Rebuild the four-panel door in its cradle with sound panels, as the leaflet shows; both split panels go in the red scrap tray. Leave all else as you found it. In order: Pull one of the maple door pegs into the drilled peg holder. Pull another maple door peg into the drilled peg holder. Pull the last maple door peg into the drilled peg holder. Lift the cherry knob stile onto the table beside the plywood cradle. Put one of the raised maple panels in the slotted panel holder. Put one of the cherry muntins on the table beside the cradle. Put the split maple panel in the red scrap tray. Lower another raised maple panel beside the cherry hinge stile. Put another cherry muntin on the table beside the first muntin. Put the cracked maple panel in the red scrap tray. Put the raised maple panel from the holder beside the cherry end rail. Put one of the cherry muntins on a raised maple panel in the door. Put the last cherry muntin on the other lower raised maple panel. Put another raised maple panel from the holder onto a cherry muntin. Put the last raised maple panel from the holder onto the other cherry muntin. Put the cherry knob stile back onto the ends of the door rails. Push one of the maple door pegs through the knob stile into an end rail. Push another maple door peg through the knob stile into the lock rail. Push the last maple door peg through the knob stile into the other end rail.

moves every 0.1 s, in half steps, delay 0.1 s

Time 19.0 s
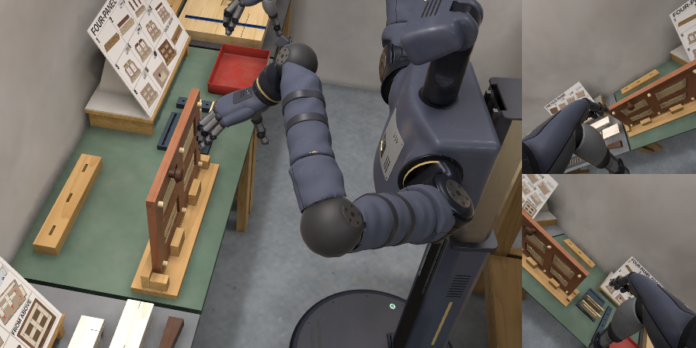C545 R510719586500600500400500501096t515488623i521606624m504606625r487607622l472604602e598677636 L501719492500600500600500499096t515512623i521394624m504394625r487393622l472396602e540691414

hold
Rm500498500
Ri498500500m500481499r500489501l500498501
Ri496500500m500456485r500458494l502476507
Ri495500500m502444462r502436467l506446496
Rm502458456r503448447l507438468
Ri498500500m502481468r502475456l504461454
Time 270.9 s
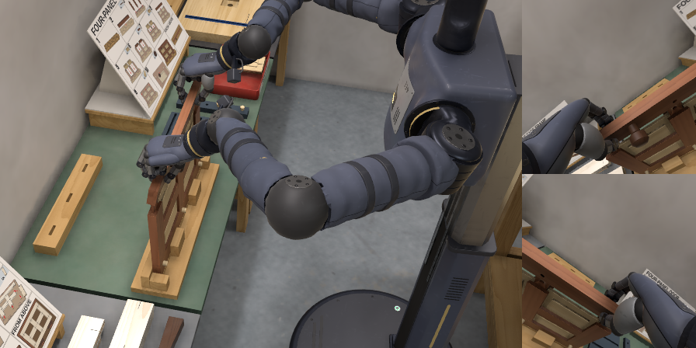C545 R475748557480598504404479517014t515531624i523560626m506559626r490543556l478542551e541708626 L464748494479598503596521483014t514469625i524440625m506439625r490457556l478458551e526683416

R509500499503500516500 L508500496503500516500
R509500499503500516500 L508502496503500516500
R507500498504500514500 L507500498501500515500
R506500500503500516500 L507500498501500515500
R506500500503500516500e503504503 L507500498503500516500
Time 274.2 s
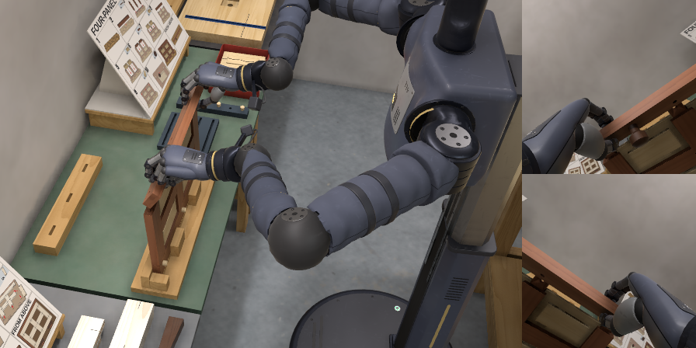C545 R475751557446584510418445515014t514530624i523559625m506559626r490543556l478542551e544715627 L464751494446584510582555485014t514469625i524440625m506439625r490457556l478458551e528696411

Lt502485496
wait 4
R500500500 L500500500
L498500499
R497500501
R496500501 L496500501
R496500501
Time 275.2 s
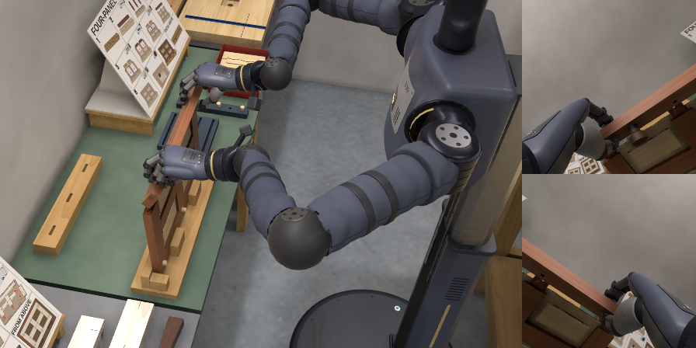C545 R475751557446584510418445515014t514530624i524559625m506559626r490543556l478542551e544715627 L463751494446584510582555485014t515469625i524440625m506440625r490457556l478458551e528696411

L496500501
R497500501
hold
hold
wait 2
R495498502497500490500e501500498 L494500500499500491500e495482507
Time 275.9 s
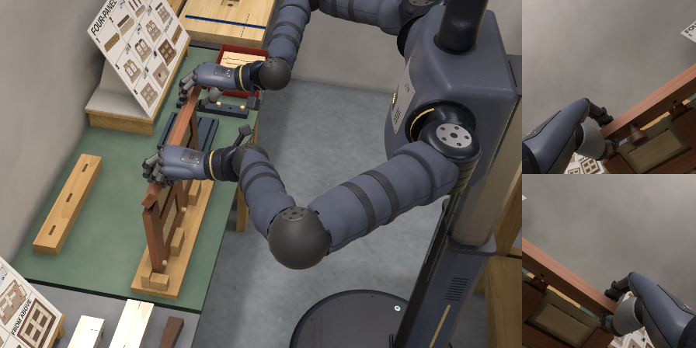C545 R474751558446584510418445515014t514530624i524559625m506559626r490543556l478542551e544715627 L463751494446584510582555485014t515469625i524440625m506440625r490457556l478458551e527696411

R491498501496500480500e494476500 L491498501496500482500
R489498502496500475500e492472499 L489496502496500475500
R489498502497500473500e494478500 L489496502495498473500
R489498502495500473500e494482498 L489498500495500473500
R489498502495500473500e494484498 L489498502495500473500
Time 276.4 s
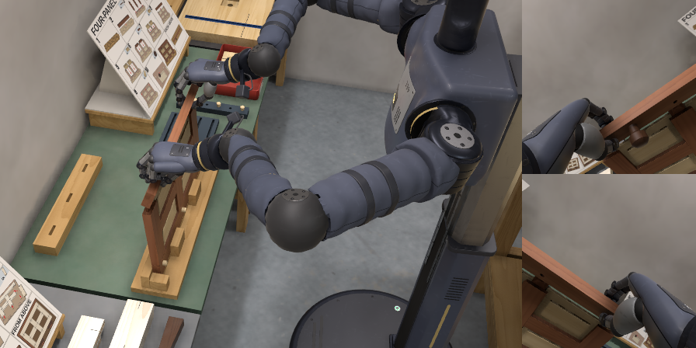C545 R473751558464593507408463516014t514530624i524559625m506559626r490543556l478542551e542711627 L462751494464593507592537484014t515469625i524440625m506440625r490457556l478458551e526689414

R489498502497500473500e491482495 L489498502495500473500
R489500502497500473500 L489500500497500473500
R489500502495500473500 L491500501497500473500
R490502503495500473500 L491502501494500475500
R493502502496500475500t501516496m499491496 L491502501495500477500
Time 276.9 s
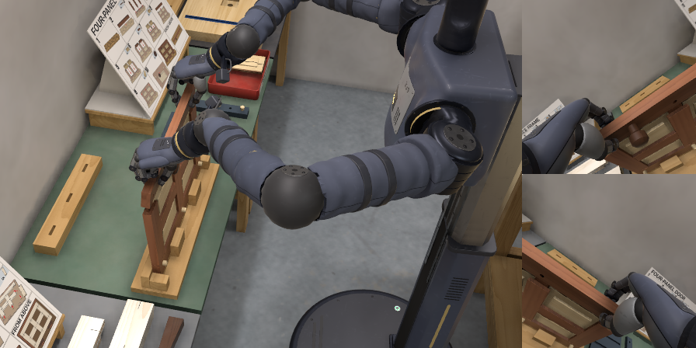C545 R471751558489599502402489518014t514530624i524559625m506559626r490543556l478542551e540707625 L460751494489599502598511483014t515469625i524440625m506440625r490457556l478458551e524681419

R495502502496500480500 L496502501497500478500
R500502500498500487500 L500500500498500487500
R504500499 L504500499498500495500
R504498499498500499500
L504500499500500500500
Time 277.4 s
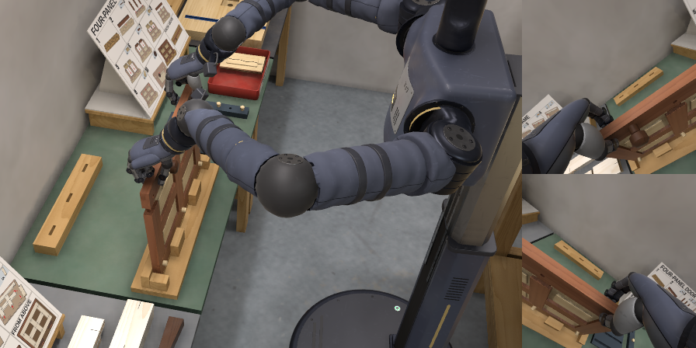C545 R471752558502600500402502518014t514530625i524559625m506559626r490543556l478542551e538706622 L460752494502600500598498483014t515469625i524440625m506440625r490457556l478458551e522679423

R502500501500500500500 Lt500485495i499509497
L500500500
hold
hold
hold
hold
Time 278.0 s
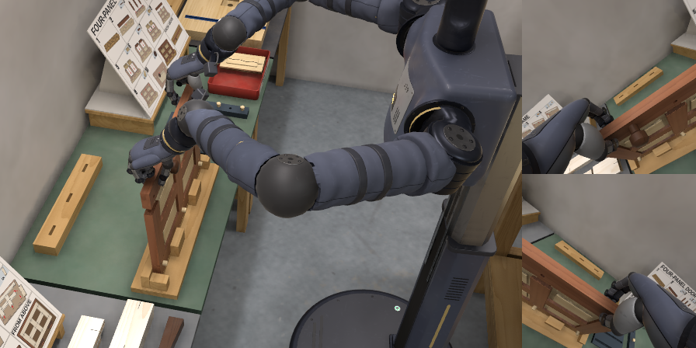C545 R471752558502600500402502517014t514530625i524559625m506559626r490543556l478542551e538706623 L460752494502600500598498483014t515469625i524440625m506440625r490457556l478458551e522679423

hold
R504500499 L504498499
R509500499501500503500 L509498499501500503500
R511498500501500504500 L511498498501500504500
R511498500 L511498498
R509498499 L507498498
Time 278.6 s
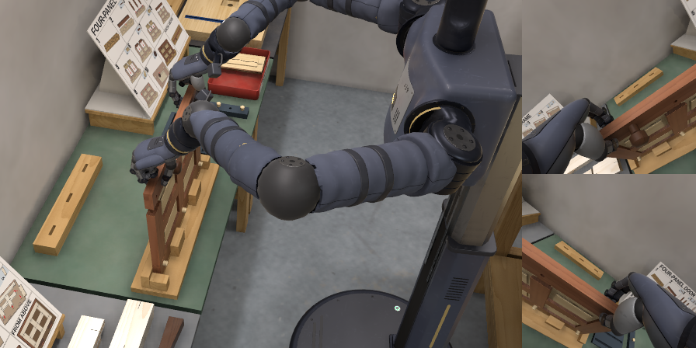C545 R473752558500600500402500517014t514530625i524559625m506559626r490543556l478542551e539706623 L462752494500600500599500483014t515469625i524440625m506440625r490457556l478458551e523679422

L504500499
hold
hold
hold
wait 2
R500504500 L500504500
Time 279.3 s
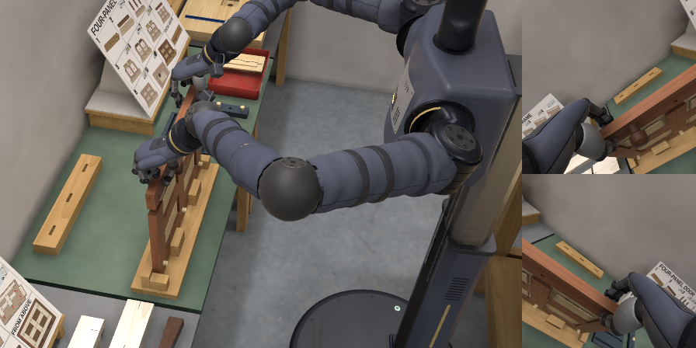C545 R474752558501600500402500517014t514530625i524559625m506559626r490543556l478542551e539706624 L463752494500600500599500483014t515469625i524440625m506440625r490457556l478458551e523679421

R500512500 L500510500
R500516500t502516495m500490495 L501516498e497504503
R502516501 L501518498e497506501
R502516501 L500514500e497506501
R502512501 L502510501t502485496e501502498
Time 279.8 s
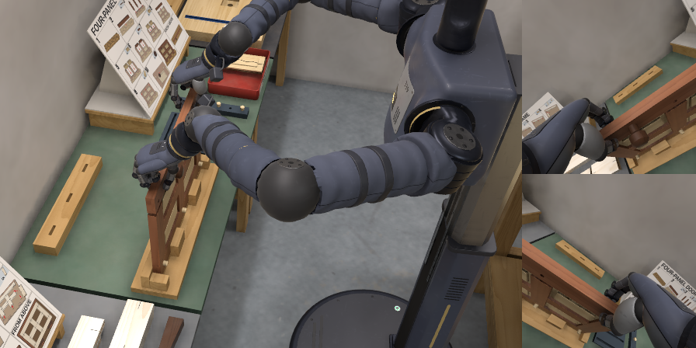C545 R474755558501600500402501517014t515530625i524559625m507559626r490543556l478542551e539708624 L462756494501600500599499483014t515469625i524440625m506440625r490457556l478458551e523681422

R500508500 L502508501
R500506500 L500506500
hold
hold
hold
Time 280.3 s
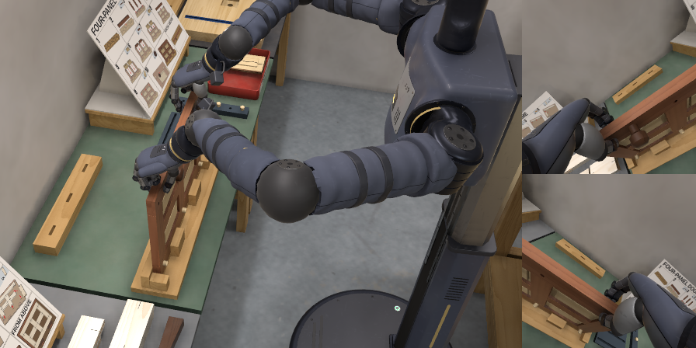C545 R474757558500600500402500517014t515530625i524559625m507559626r490543556l478542551e539709624 L462757494500600500599500483014t515469625i524440625m506440625r490457556l478458551e522681422

R500504500t501515496i499497500
Rt500503500i500510503m499490492r500500501
Rt500484502i498526503m498480472r500500503l501499501
Rt499467501i495537501m498484460r500499503l501498503
Rt499464498i493534497m499489458r500499505l501498506
Rt501474496i494522495m501495468r500499504l501498507 L498502499501500503500m500501500
Rt501487497i497510497m501499484l500499505 Lt502481495
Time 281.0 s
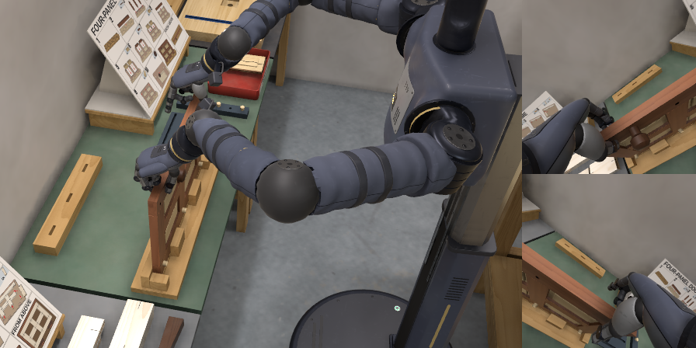C545 R474757558501600500402501517060t514496625i518599626m505544584r490542560l479540555e539709624 L462757494500600500599500483014t515471625i524442625m506441625r490457556l478458551e523681422

R500498500501500503500i498505498m501500493r500500502l500500503 Lt502484495m500502499
Rm501500496r500500502 Lt502483495i498508497
R500500500500500500500m500500499r500500502 Lt501484495m500504498
R500500500r500500502
hold
Rr500499501
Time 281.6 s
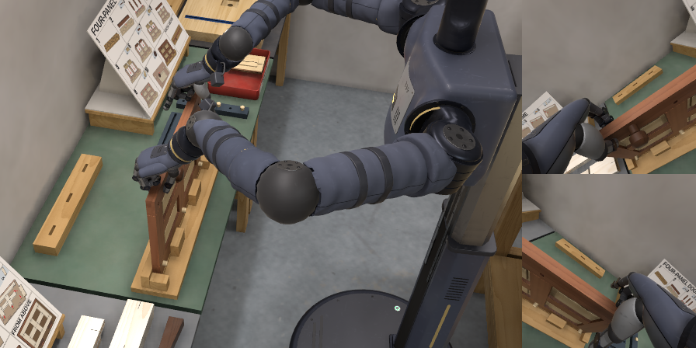C545 R474757558500600500402500517070t515488623i516603625m506544574r490541565l479539559e540709624 L462757494499600501599501483014t515469625i524441625m506440625r490457556l478458551e523681422

R500496500t500509501i499495501r500499501 Lt501490497i499507498m500503499
R500482500t500515501i499488501r500499501e499486502 Lt500497500i500502500m500501500
R499462502t500515499i500489500e497474501 L500500500t500501500i500499500m500499500
R500436506t500511494e499466504 L500498500t500502500i500498500m500497500
R500424519t500511487i500492489e506464513 L500496500t500503500i500496500m500496500
R498446554t501511484i501488482e525476532 L500484500t500504500i500495500m500495500
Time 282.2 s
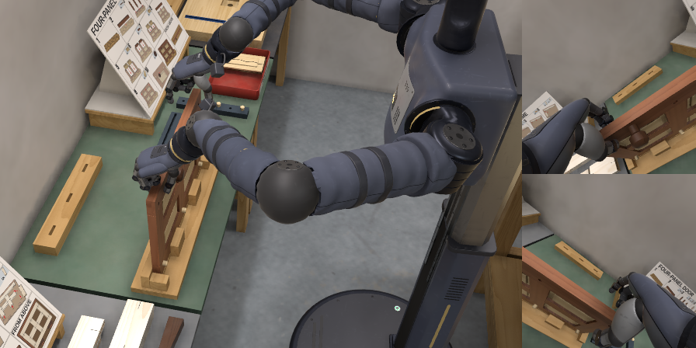C545 R474749558500600500402500517047t515505623i515590625m506544574r490540566l479539559e539704624 L462757494500600501599500483018t515471625i524439626m506438625r490457556l478458551e523681422

R496482590499500502500t501511488i501489484e549490555 L502470501t500507499i500490500m500492500r500501502l500501501
R496512604t501513493i501491491 L501450503m500493500r500502506l501502505
R497528605501500503500t501510498i501490498 L501434504t501503499r500502504l500502504
R497538601501500503500t500505499i501490499 L500422511r500502507l501502504
R497544594t500500499i501495500 L504420520i499500500l501502503e506456515
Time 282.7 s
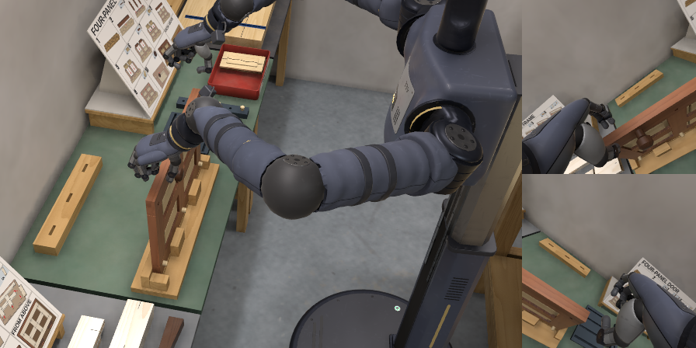C545 R473745580499600501402498517020t517523606i516573608m506544574r490540566l479539559e552702637 L462746494499600501598501483034t515478624i524429626m506429625r490459560l479460555e524677420

R495550594501500503500t500498500i501497500 L507430541r500501505
R497554594501500504500t500499500i500498500 L512444563l500500502
R497558594t500503500 L515460579
R496558592 L513472585498500499500e481476567
R495560587501500504500t500501500i500499500 L515486586l500499501e481480574
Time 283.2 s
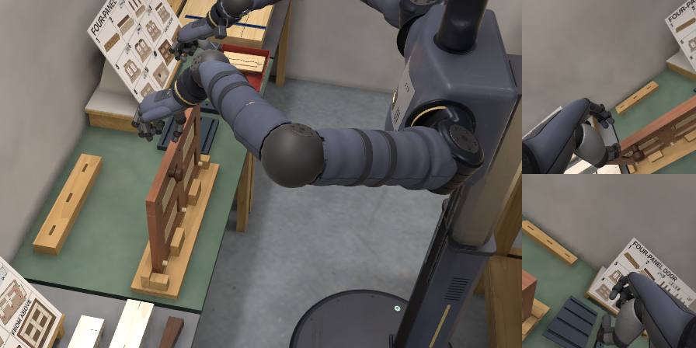C545 R472759606496600501402496517016t517524606i517566608m506544574r490540566l479539559e566707646 L465729507499600501599501483035t515478624i523429626m506429625r490460566l479462558e523668430

R496564583t500502500i500496499m500500499r500500499l500500499 L515496586e481490574
R499568582t501502500i500499500m500500501r500500501l500499500 L517506586e483498574
R498570578501502503500i500498499m501500500r500500499e513512505 L515514584e484502577
R497574575501502504500i500502500m500500501r500500501l500500501e506514500 L514526581
R497580569 L514538577
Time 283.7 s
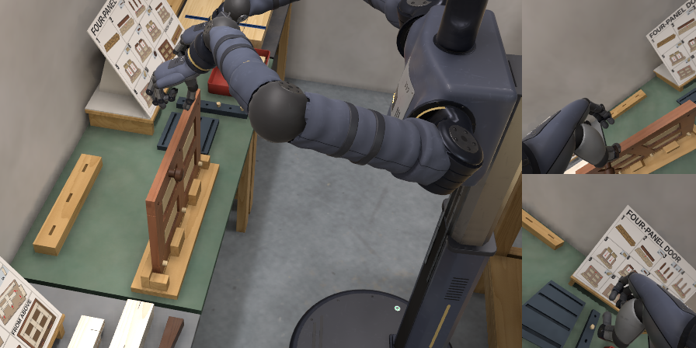C545 R471779632494600501402494518011t518528606i518565607m506544574r490540566l478539559e573711648 L470730533500600500599500483035t515478624i523429626m506429625r490460566l479461559e517666455

R498588554 L512554563
R498594537501500503500 L509564548
R499596516 L504568525
R499590504 L501562509e492528518
R501570498 L500552500e494522511
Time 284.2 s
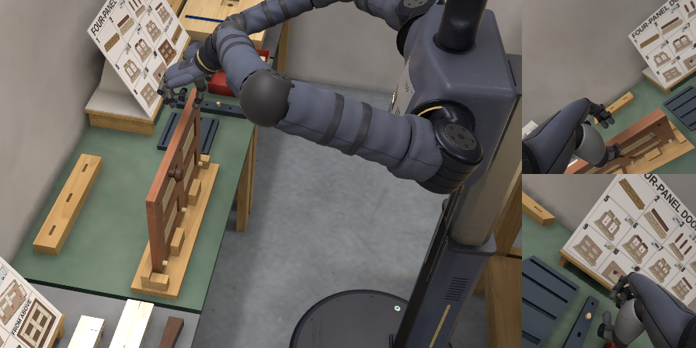C545 R470804643492600501402492517012t518528606i518566607m506544574r490540566l478539560e568722643 L472746547500600500599500483035t515478624i523429626m506429625r490460566l479461559e514675467

R501548498 L501542498e496518505
R500526500 L503530499
R500512500 L502516501
R500502500 L500508500
hold
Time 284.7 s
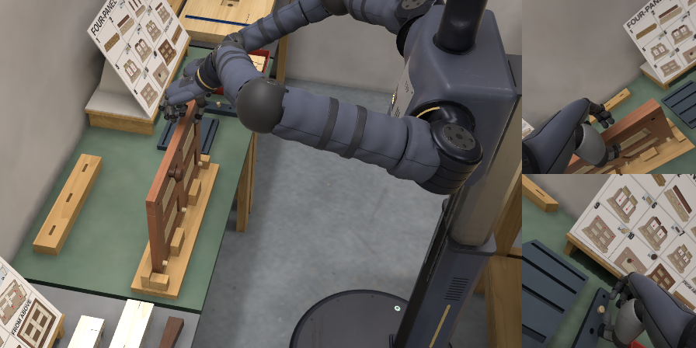C545 R470814643492600501402492518012t518528606i518566607m506544574r490540566l478539560e566726641 L472754547500600500599500483035t515478624i523429626m506429625r490460566l479461559e513678468

hold
hold
hold
R500510500 L501498498t500496500i500505500m500505500
R501520498 L503498497500502500500
R501524496 Li500506500m500505500
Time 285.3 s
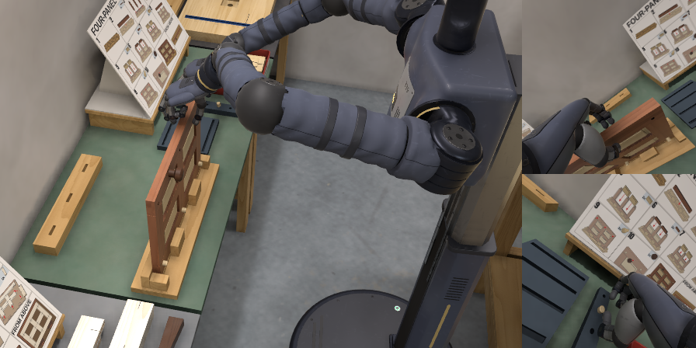C545 R470815643492600502402492518012t518528606i518566607m506544574r490540566l478539560e566726641 L472754547500600500598500483033t515477624i523429626m506429625r490460566l479461559e513678468

R500520500 Lt500497501i500506500m500505500
R500516500 Lt500497500i500506500m500505500
R500510500 Lt500496500i500506500m500505500
R500504500 Lt500495500i500506500m500505500
Li500506500m500505500
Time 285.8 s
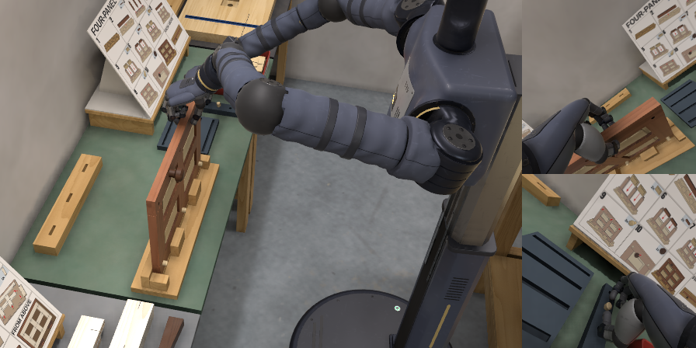C545 R470820642492600501402492518012t518528606i518566607m506544574r490540566l478539560e564729638 L472754546500600500598500482018t515472624i523439626m506438625r490460566l479461559e513678467

Lt500501500i500501499m500505500
Lt500495499i500504499m500502499
Lt501487496i499506497m499503497r500499498l500500498
Lt501480494i499509497m499505496r500500497l501500497
Li498509497m499507497
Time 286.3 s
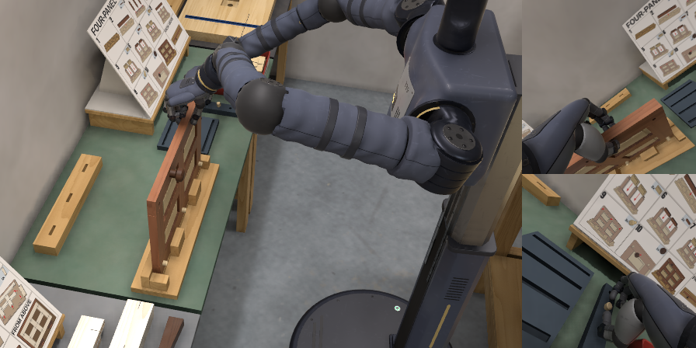C545 R470820642492600502402492518012t518528606i518566607m506544574r490540566l478539560e564729638 L472754546500600500598500482015t515472625i524441626m506441625r490460566l479461559e513678467

Li498510497r500500497l501499497
Rt500505500i500496500 Lr500500497
Ll500500498
Ri500496500 Lr500500497l500500498
Ri501496500
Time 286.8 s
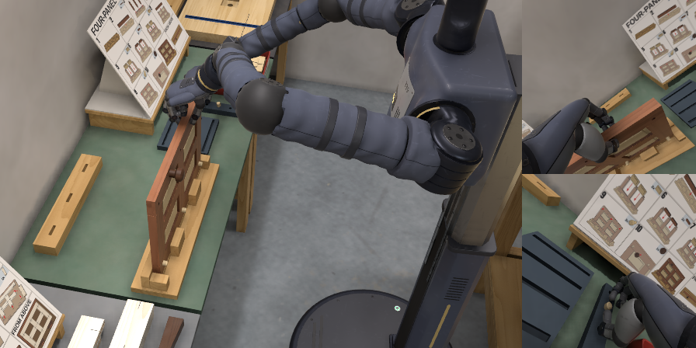C545 R470820642492600502402492518007t518531606i518564607m506544574r490540566l478539560e564729638 L472754546500600500598500482014t515470624i524442626m506441625r490460561l479460555e513678467

Ri501495500 Lr500499497l500499498
Rt500501500
Rt500502500i500495500
Rt500503500i500495500 Lr499499498l500499499
Rt500500499i500499499
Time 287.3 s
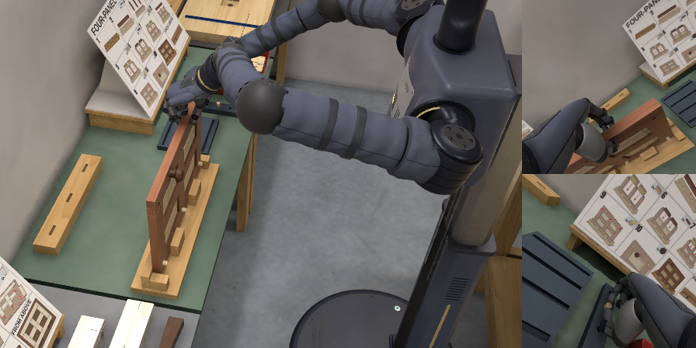C545 R470820642492600502402492518002t518534606i518558608m506544574r490540566l478539560e564729638 L472754546500600500598500482014t515470624i524442626m506441625r491459558l479459552e513678467

Rt500502498i500498498m500500498r500500498l501500498
R500496500t501503497i501497497m500500497r500500497
R500484500t501504498i501496498m500500497l501500497 Lr500498499
R501466498t500504499m500500497r500500497l501500497
R505446493m500500497r500500497e513466524
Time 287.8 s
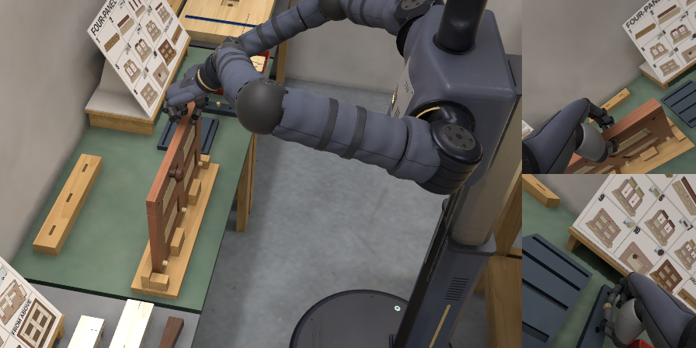C545 R470816642492600502402492518001t518534606i519558607m506544571r490540563l479539557e566727640 L472754546500600500598500482014t515470624i524442626m506441625r490457556l478458551e513678467

R512432477502498501500m500500497r500500497l500500498e524462529
R523428451505494504500i500495498m500500497r500500497l500500498
R533430429512488508500
R537436418519484513500m500500497r500501497l500501498
R537442411522482516500
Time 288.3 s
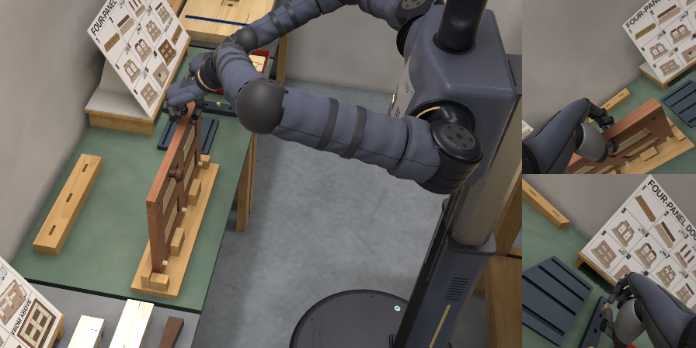C545 R476799631487599508402486511001t517534606i518557608m506544567r490540560l479539554e574721647 L472754546500600500598500482014t515470624i524442626m506441625r490457556l478458551e513678467

R536448409523480519500t501505498i501496498m500500497r500501498l500501498
R535452406523478519500
R535454404523478519500m500501498r500501498l500501498
R533458404525478519500e495508496
R532460401525480519500
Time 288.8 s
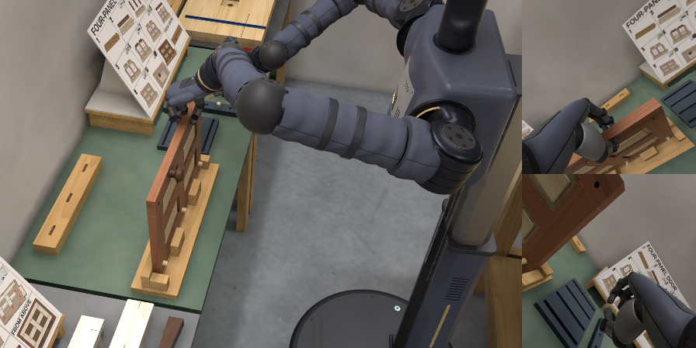C545 R485783604464589527407467484001t518534606i519557608m506545563r490542556l478541551e580722648 L472754546500600500598500482014t515470624i524442626m506441625r490457556l478458551e513678467

R530464400525480519500r499502499l500501500
R529466398524478517500
R527468397526478517500
R525468398525480519500
R525472398525480519500e453538458
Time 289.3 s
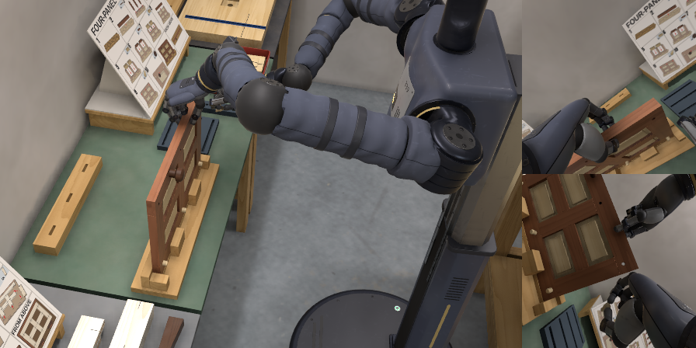C545 R492774579445575537418459460001t518534606i519557608m506545563r490543556l478542551e575729644 L472754546500600500598500482014t515470624i524442626m506441625r490457556l478458551e513678467

R523474398525478519500
R519474397525478519500
R515476395523480519500e448540437
R513478395523480519500e445534432
R511480396525478519500e448528429
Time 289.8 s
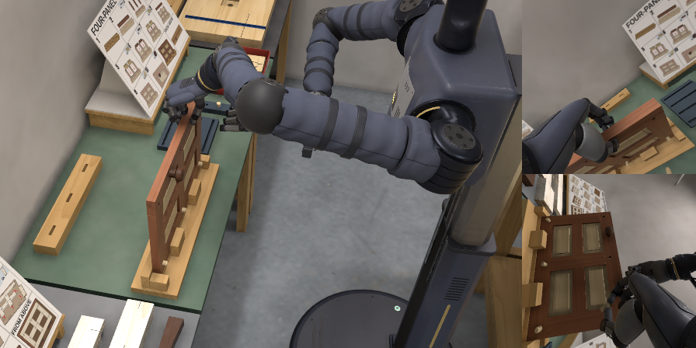C545 R496765548424552539438458434001t518534606i519557608m506545563r490543556l478542551e558742625 L472754546500600500598500482014t515470624i524442626m506441625r490457556l478458551e513678467

R509484395525478519500e452524426 Lt502482495i498511496m500507497
R504486396525478519500e452518424
R500486396525480519500e453510422
R496488395525480519500e457504422
R490490395523478519500e460498425
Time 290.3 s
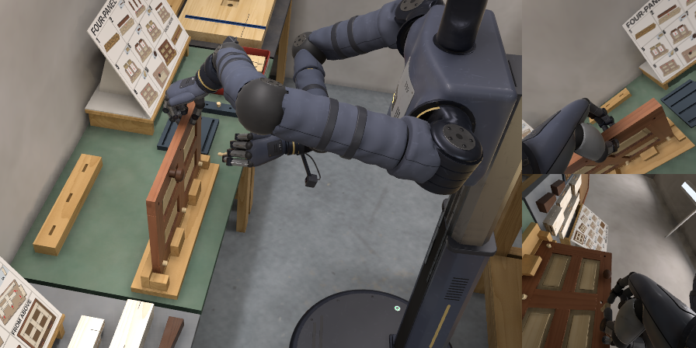C545 R496760522411530533457466416001t518534606i519557608m506545563r490543556l478542551e547746609 L472754546500600500598500482014t515470624i524442626m506441625r490457556l478458551e513678467

R485494397523478519500e462490427
R478496399523478519500e463484430
R466498402524478517500e467480431
R454502408522480516500e469476436
R437504419519482513500e472472440
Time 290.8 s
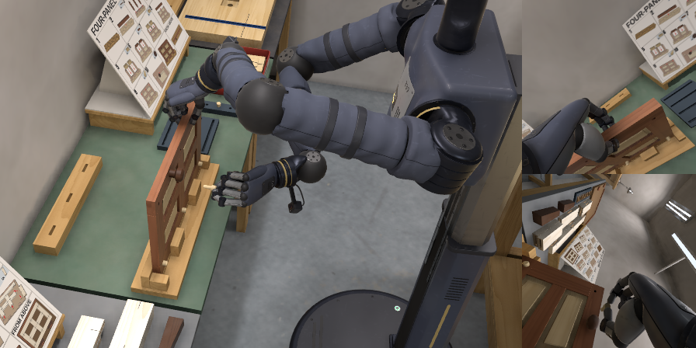C545 R489758493402507519480482404001t518534606i519557608m506545563r490543556l478542551e537743588 L472754546500600500598500482014t515470625i524442626m506441625r490457556l478458551e513678467

R430504440514488509500e478474452
R430504469507492505500e485478471
R439504492 L500500500
R454500503
R473500505
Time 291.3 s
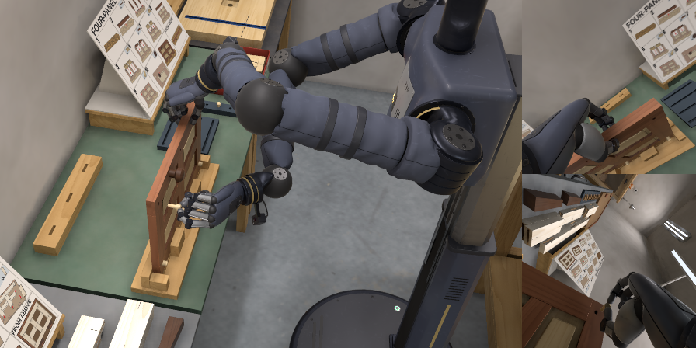C545 R472759482401499512488490401001t518534606i519557608m506545563r490543556l478542551e532738577 L472754546500600500598500482014t515470625i524442626m506441625r490457556l478458551e513678467

hold
hold
hold
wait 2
R496502501
R489502502501502503500
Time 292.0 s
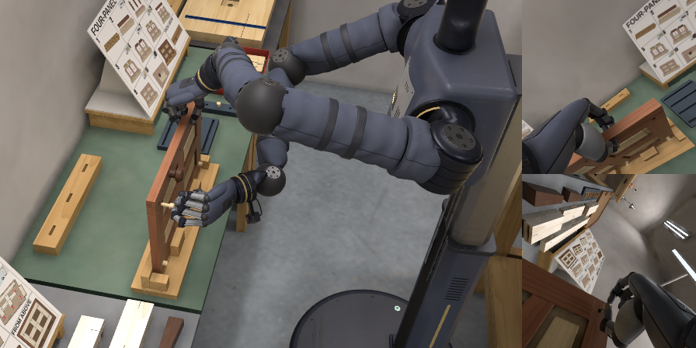C545 R470759482401500512489489401001t518534606i519557608m506545563r490543556l478542551e532737577 L472754546500600500598500482014t515470625i524442626m506441625r490457556l478458551e513678467

R489500500
R494498500
R496498499
R496498501
R496498499
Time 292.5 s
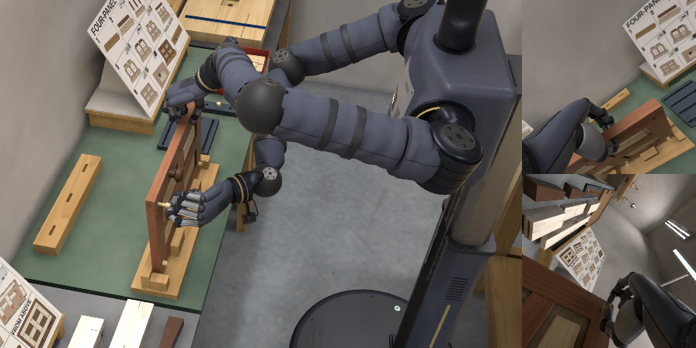C545 R467759483401498512488490401001t518534606i519557608m506545563r490543556l478542551e531737576 L472754546500600500598500482014t515470624i524442626m506441625r490457556l478458551e513678467

R496498501
R494498500
R493500502
hold
hold
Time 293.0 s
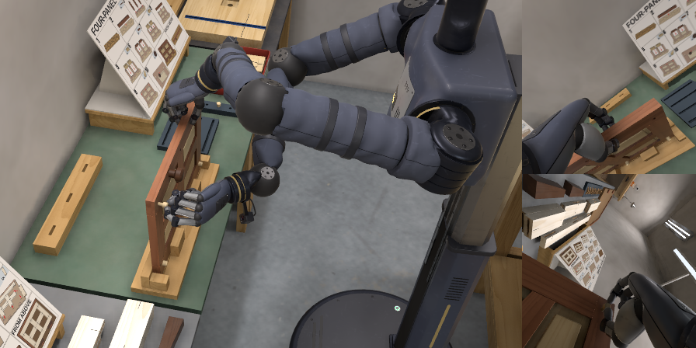C545 R466759483401498513488490401001t518534606i519557608m506545563r490543556l478542551e531737576 L472754546500600500598500482014t515470625i524442626m506441625r490457556l478458551e513678467

hold
R496500501
R493498502
R490498503
R489500502
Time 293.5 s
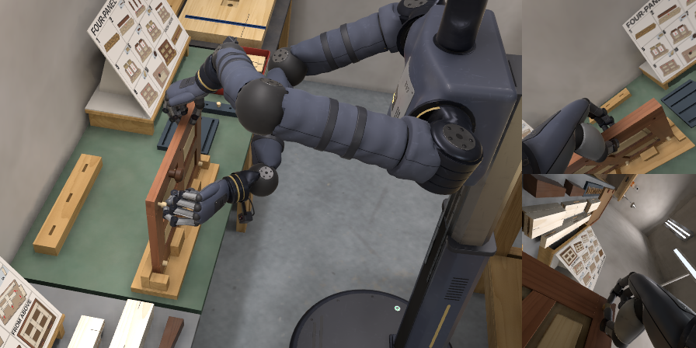C545 R465759483401499512488490401001t518534606i519557608m506545563r490543556l478542551e531736576 L472754546500600500598500482014t515470625i524442626m506441625r490457556l478458551e513678467

R491500501
R494498500
hold
hold
hold
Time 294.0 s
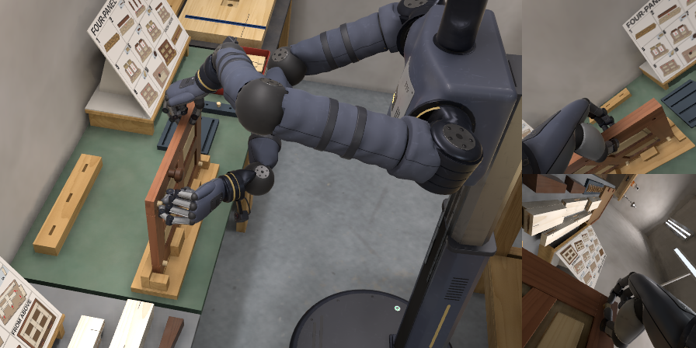C545 R463759483401499512488490401001t518534606i519557608m506545563r490543556l478542551e531736576 L472754546500600500598500482014t515470625i524442626m506441625r490457556l478458551e513678467

R500500500t500502499i500498499
R502500501t500501500i500499500
Rt500498500i500502500
R503500499t500497501i500503500
R504500499t500495500i500505500
R507500498t500497500i499505500m500499503r500499502l500499501e498496499
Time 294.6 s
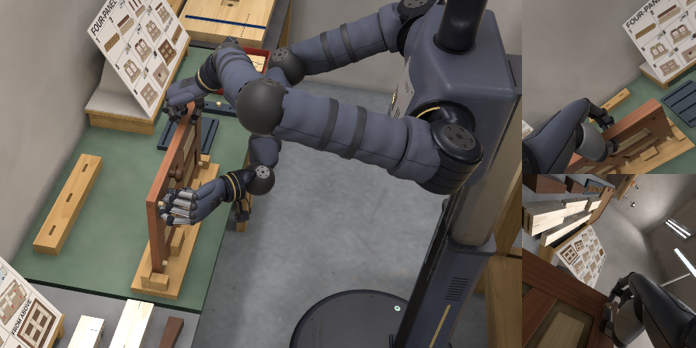C545 R464759483401498512488490401005t518532607i519560608m506545563r490543556l478542551e531736576 L472754546500600500598500482014t515470625i524442626m506441625r490457556l478458551e513678467

R510500495i499504500m500500506r501496503l501498505e498496495
R512498489m500500506r500499505l500498503
R508500484m500500506r500499504l501498505
R502498482m500499505r500500506l501499504
R498498487m500500502r500499505l501499504
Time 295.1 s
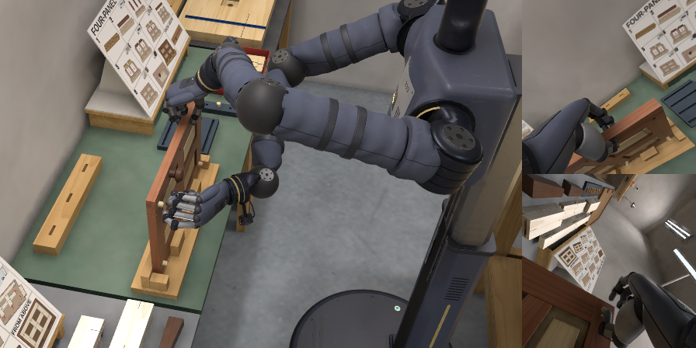C545 R466758480401498512488490401008t518530606i518564608m506544571r490541562l479539557e531736573 L472754546500600500598500482014t515470625i524442626m506441625r490457556l478458551e513678467

R494500494m500500502r500500504e506510494
R490500499m500500502r500500502e509514499
R487498502m500500502l500500501e506512500
R490500503
R495500502m500500501 Lt503482494i497512495m500506497
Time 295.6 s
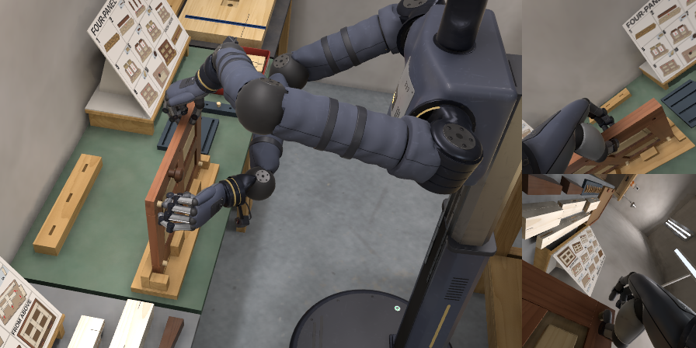C545 R464758479401499512488490401008t518530606i518564608m506543574r490540566l479539559e532738573 L472754546500600500598500482014t515470624i524441626m506441625r490457556l478458551e513678467

Rt500499501
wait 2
R502500501t500496501i500502500
R507500498
R520500496t500496501
R537500496
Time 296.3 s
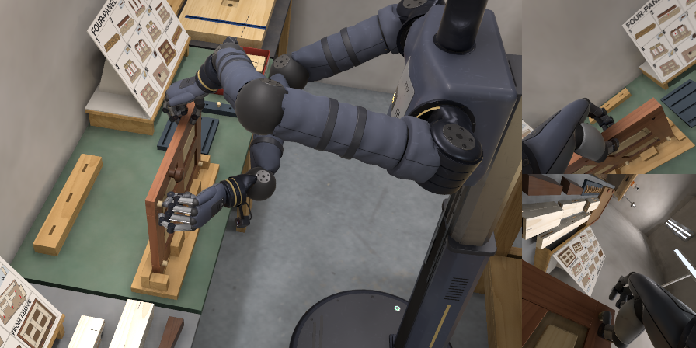C545 R465758479401498513488490401012t518527607i518566608m506543574r490540566l479539560e533739573 L472754546500600500598500482014t516470624i523441626m507441625r490457556l478458551e513678467

R561502506498502499500t499500500
R581504522495504496500t500501500e516524527
R584504546488510492500e520528541
R573506570483514488500e527532552
R560510584480518485500e534534561
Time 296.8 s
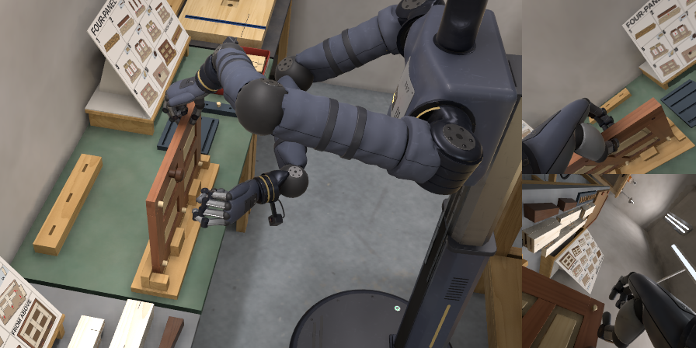C545 R485760488402506518481483403012t517527607i518566608m506543574r490540566l479539560e538746582 L472754546500600500598500482014t516470624i523441626m507441625r490457556l478458551e513678467

R546510592477522481500e538532562
R538510598475522481500e539526564
R531510600474522483500e540520569
R524512601474522483500e542514569
R519512604475522481500e545508573
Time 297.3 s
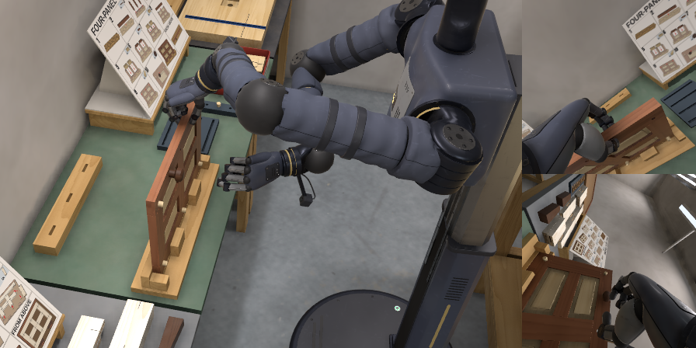C545 R496764515410529532459467415012t518527607i518566608m506543574r490540566l479539560e549752601 L472754546500600500598500482014t516470624i523441626m507441625r490457556l478458551e513678467

R514512606475524481500e547500573
R510514605475524481500e547492573
R508516604475522481500e547486573
R506516604475522481500e548480574
R502516604475522481500e549472572
